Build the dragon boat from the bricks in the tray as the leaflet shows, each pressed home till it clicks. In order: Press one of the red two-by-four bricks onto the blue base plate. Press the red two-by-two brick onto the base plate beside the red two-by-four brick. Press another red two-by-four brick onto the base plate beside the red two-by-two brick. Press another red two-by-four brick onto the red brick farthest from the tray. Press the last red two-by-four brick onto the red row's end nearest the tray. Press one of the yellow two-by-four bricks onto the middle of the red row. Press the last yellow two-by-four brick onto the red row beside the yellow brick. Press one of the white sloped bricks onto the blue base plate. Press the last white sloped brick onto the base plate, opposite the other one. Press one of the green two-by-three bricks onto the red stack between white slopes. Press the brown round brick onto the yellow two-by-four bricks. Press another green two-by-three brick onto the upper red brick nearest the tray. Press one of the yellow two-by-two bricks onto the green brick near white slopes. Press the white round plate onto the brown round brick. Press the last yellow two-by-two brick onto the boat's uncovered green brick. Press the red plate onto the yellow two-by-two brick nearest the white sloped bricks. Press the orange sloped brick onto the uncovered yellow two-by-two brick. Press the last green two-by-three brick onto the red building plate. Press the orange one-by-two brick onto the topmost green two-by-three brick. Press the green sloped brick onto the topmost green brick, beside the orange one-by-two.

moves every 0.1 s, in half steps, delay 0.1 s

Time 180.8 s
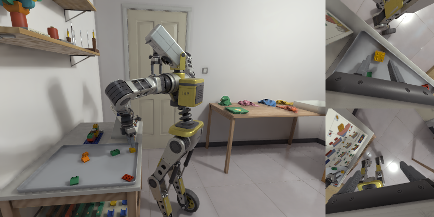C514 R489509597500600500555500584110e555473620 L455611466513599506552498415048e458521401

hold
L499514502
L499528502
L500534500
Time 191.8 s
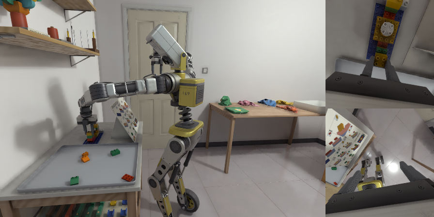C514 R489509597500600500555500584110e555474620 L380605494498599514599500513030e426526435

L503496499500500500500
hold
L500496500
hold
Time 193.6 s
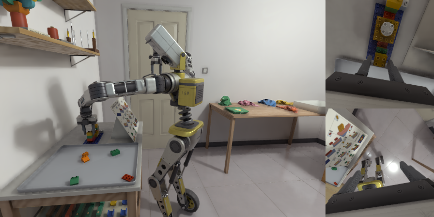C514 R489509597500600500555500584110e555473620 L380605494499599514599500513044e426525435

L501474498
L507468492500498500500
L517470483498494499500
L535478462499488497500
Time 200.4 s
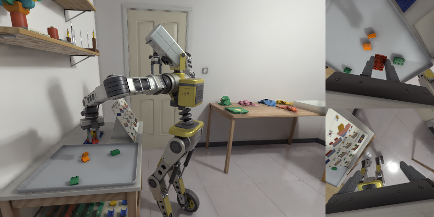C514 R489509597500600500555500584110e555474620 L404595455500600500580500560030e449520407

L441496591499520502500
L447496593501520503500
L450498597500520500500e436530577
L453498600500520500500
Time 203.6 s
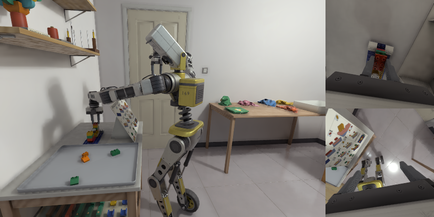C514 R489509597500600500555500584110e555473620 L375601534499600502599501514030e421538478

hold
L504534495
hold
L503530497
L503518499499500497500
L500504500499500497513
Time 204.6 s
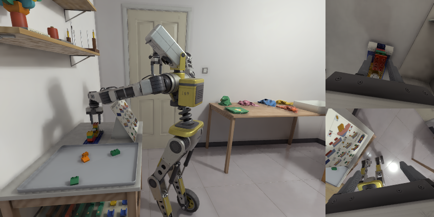C514 R489509597500600500555500584110e555473620 L375601534499600502599500514043e421537477

hold
hold
hold
L500488500
L501476496
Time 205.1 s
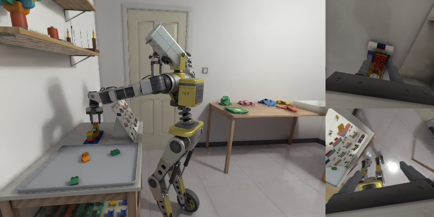C514 R489509597500600500555500584110e555473620 L375600534499600502599500514043e421537477

L504474478500494500500
L509480452500488500500
L513488424500480500500
L515496406501476498504
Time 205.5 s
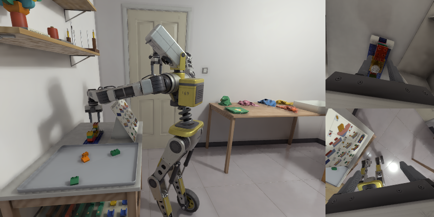C514 R489509597500600500555500584110e555473620 L377596524499600501598501522043e420536465

L515500395501474498500
L514500392501474498500
L512500391501472498500
L512500391498472499500
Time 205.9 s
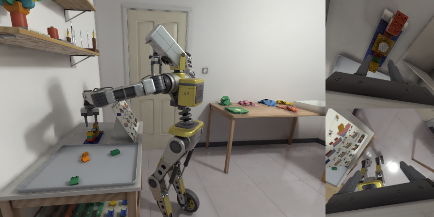C514 R489509597500600500555500584110e555473620 L380596498499600502590500544047e424534443

L514500392498474499500
L515500395499474497500
L517502394499472497500
L520502392500472500500
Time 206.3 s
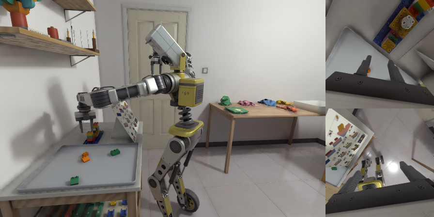C514 R489509597500600500555500584110e555473620 L383596477500600501581500559047e432530425

L524502394500474500500
L531506396499474497500
L536514400499474497500
L540524406498474499500
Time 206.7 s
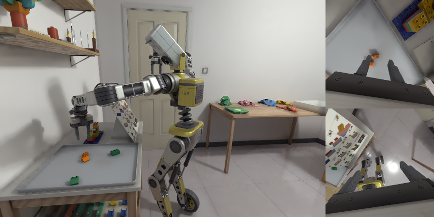C514 R489509597500600500555500584110e555473620 L389597455500600501567499574047e444523411

L539540423500480500500
L534550442500484500500
L521550467
L509544486500496500500
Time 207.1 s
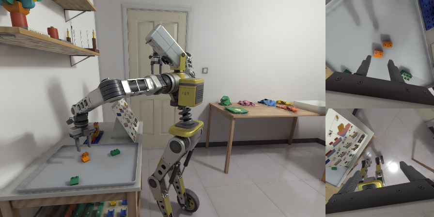C514 R489509597500600500555500584110e555473620 L396607442500600501558500582047e450519406

L504530495
L501514498
L499504502
hold
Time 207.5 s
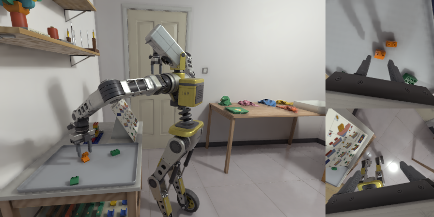C514 R489509597500600500555500584110e555473620 L397611441500600501557500582047e449520407

hold
L500500500
L500502500
L498514499
L498528499
L499536497
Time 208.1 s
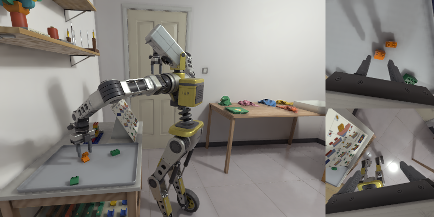C514 R489509597500600500555500584110e555473620 L397613441500600501557500582047e448521407

L500536500
L500526500
L500516500
hold
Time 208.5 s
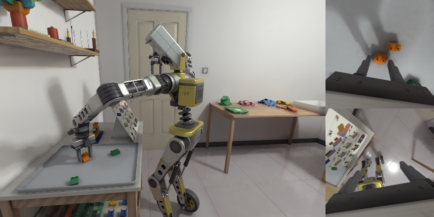C514 R489509597500600500555500584110e555473620 L397620441500600501557499582047e447524409

hold
L500500500500500500460
L500500500500500500460
L500500500500500500460
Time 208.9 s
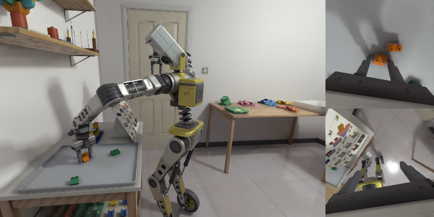C514 R489509597500600500555500584110e555473620 L397620441500600501557500582030e446524409

L500500500500500500490
L500498500500500500490
L500498500500500500490
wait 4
L500488500
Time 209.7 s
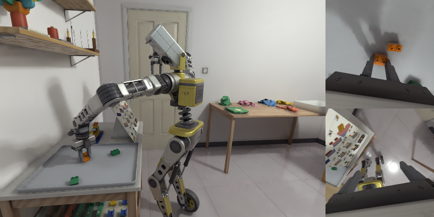C514 R489509597500600500555500584110e555473620 L397620441500600501557500582030e447524409

L499472502500498500500
L497446508500490500500
L496428518500478500500
L491426531500462500500
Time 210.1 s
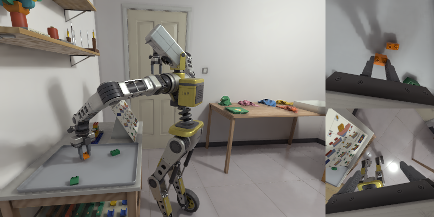C514 R489509597500600500555500584110e555473620 L396612442500600501553500585030e449520407

L487438542499448497500
L484454550499440497500
L483464553500436500500
L485474554499434502500
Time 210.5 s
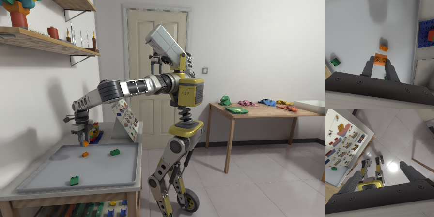C514 R489509597500600500555500584110e555473620 L393599452500600500516500599030e446522409

L485480554500434500500
L483484553500434500500e469514527
L483488553500434500500
L483490553500434500500
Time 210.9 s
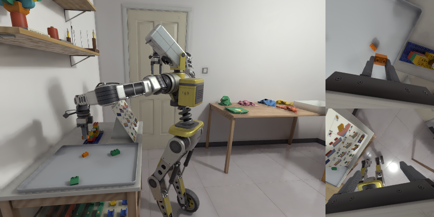C514 R489509597500600500555500584110e555473620 L390595463500600500467500595030e440525415

L485494552500434500500
L483496553499434502500
L483496551499434502500
L485498554500434500500
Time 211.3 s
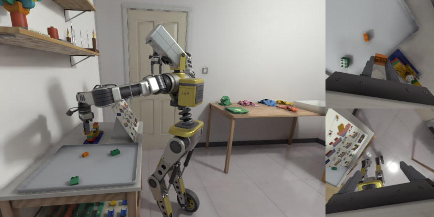C514 R489509597500600500555500584110e555473620 L386594475500600499427500568030e434529423

L483500553500434500500
L483502551500434500500
L485502552501434503500
L487504548501440503500
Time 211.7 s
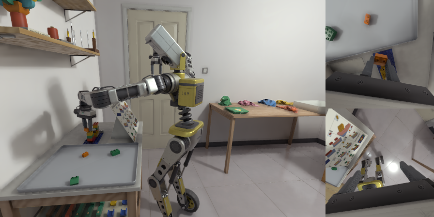C514 R489509597500600500555500584110e555473620 L383594486500600499403500525030e428533432

L487508542500446500500
L489514530500460500500e487504529
L492518521500474500500
L498514510500488500500
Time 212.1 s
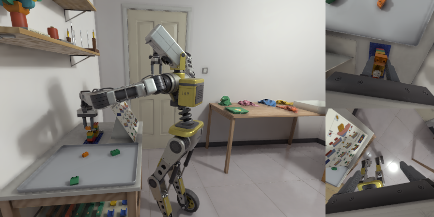C514 R489509597500600500555500584110e555473620 L380596494500600499401499490030e425534439

L501510503
hold
hold
hold
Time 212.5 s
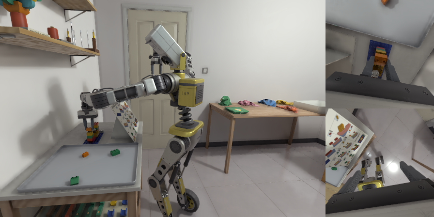C514 R489509597500600500555500584110e555473620 L380597495500600499401500487030e425535439

L500500500
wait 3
L500504500
L501508498
L501512498
L500512500
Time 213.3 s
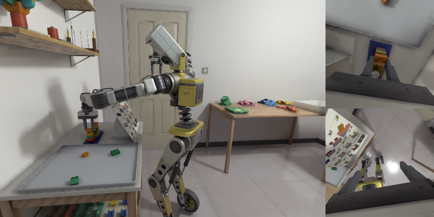C514 R489509597500600500555500584110e555473620 L380599495500600499401500487030e425535439

L500518500
L501524498
L503530497499500497500
L505538498
